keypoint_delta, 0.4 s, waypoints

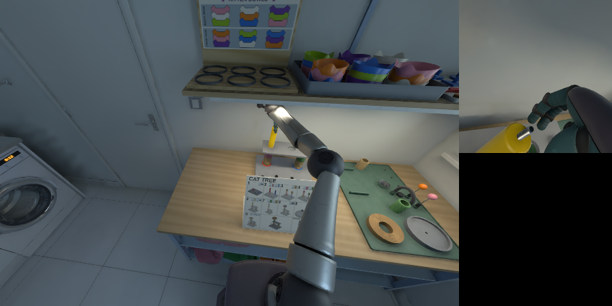R 296 524 762, 10 99 9, 74 -14 66, 45, tips 16 17 124, 24 76 125, 7 76 125, -10 41 62, -21 40 57. Base. Camera 862, 0 69 73, 100 0 0

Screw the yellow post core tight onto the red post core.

R467500530508499499480500512t500500500i500500500m500500500r500500502l500500501 B500500500
